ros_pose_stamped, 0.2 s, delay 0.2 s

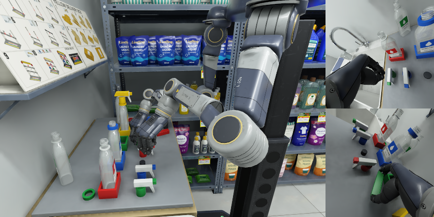R 466 -151 75, 3 3 -100, 56 82 4, 72, tips 15 4 124, 24 97 126, 6 86 125, -10 43 56, -22 42 51. L 409 141 195, 0 0 -100, -86 -52 0, 0, tips 15 -42 125, 24 -51 125, 7 -50 126, -10 -41 62, -21 -40 56. Base. Camera 377 682 563, -4 -93 -36, -100 5 -1
right_pose: {position: {x: 0.4656, y: -0.1514, z: 0.0749}, orientation: {x: 0.296, y: 0.955, z: 0.019, w: 0.010}}
right_gripper: {position: 0.0724}
right_thumb: {thumb_x: 0.0150, thumb_y: 0.0045, thumb_z: 0.1242}
right_index: {index_x: 0.0236, index_y: 0.0972, index_z: 0.1263}
right_middle: {middle_x: 0.0061, middle_y: 0.0865, middle_z: 0.1252}
right_ring: {ring_x: -0.0099, ring_y: 0.0426, ring_z: 0.0557}
right_little: {little_x: -0.0219, little_y: 0.0421, little_z: 0.0510}
left_pose: {position: {x: 0.4092, y: 0.1414, z: 0.1954}, orientation: {x: 0.871, y: -0.491, z: 0.000, w: 0.001}}
left_gripper: {position: 0.0000}
left_thumb: {thumb_x: 0.0151, thumb_y: -0.0418, thumb_z: 0.1247}
left_index: {index_x: 0.0236, index_y: -0.0511, index_z: 0.1252}
left_middle: {middle_x: 0.0065, middle_y: -0.0505, middle_z: 0.1256}
left_ring: {ring_x: -0.0098, ring_y: -0.0410, ring_z: 0.0616}
left_little: {little_x: -0.0213, little_y: -0.0400, little_z: 0.0560}
base: {forward: 0.0000, left: 0.0000, turn_left: 0.000}

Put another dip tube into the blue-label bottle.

right_pose: {position: {x: 0.4548, y: -0.1782, z: 0.0730}, orientation: {x: 0.223, y: 0.965, z: -0.002, w: 0.135}}
right_gripper: {position: 0.0574}
right_thumb: {thumb_x: 0.0153, thumb_y: 0.0103, thumb_z: 0.1246}
right_index: {index_x: 0.0237, index_y: 0.0978, index_z: 0.1262}
right_middle: {middle_x: 0.0061, middle_y: 0.0778, middle_z: 0.1242}
right_ring: {ring_x: -0.0101, ring_y: 0.0429, ring_z: 0.0555}
right_little: {little_x: -0.0215, little_y: 0.0421, little_z: 0.0511}
left_thumb: {thumb_x: 0.0152, thumb_y: -0.0449, thumb_z: 0.1235}
left_index: {index_x: 0.0235, index_y: -0.0493, index_z: 0.1252}
left_middle: {middle_x: 0.0063, middle_y: -0.0484, middle_z: 0.1246}
left_ring: {ring_x: -0.0100, ring_y: -0.0402, ring_z: 0.0618}
left_little: {little_x: -0.0209, little_y: -0.0402, little_z: 0.0560}
base: {forward: 0.0000, left: 0.0001, turn_left: 0.000}
